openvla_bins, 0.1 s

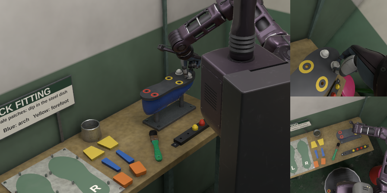R 166 -88 1712, 5 86 50, 55 -44 71, 9, tips 12 25 104, 13 54 105, 5 38 53, -9 36 47, -18 35 43. Base. Camera 959, -5 -86 -50

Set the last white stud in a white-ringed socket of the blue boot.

128 128 128 129 140 135 0 127 125 129 128 132 129 128 128 128 128 128 128 128 128 128 128 128 128
